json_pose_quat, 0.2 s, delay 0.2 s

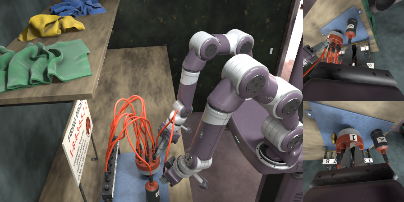R 453 -25 969, 50 21 -84, -40 92 0, 13. L 441 196 1056, 42 -37 -83, 66 75 1, 14. Base. Camera 468 797 1831, 0 -81 -58, -100 4 -6
{"right": {"position": [0.453, -0.025, 0.969], "rotation": [0.277, -0.195, 0.939, 0.055], "gripper": 0.013}, "left": {"position": [0.441, 0.196, 1.056], "rotation": [0.275, 0.340, 0.894, -0.100], "gripper": 0.014}, "base": [0.000, 0.000, 0.000]}

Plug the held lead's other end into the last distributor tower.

{"right": {"position": [0.452, -0.027, 0.950], "rotation": [0.254, -0.199, 0.945, 0.055], "gripper": 0.000}, "left": {"rotation": [0.274, 0.340, 0.894, -0.101], "gripper": 0.000}}
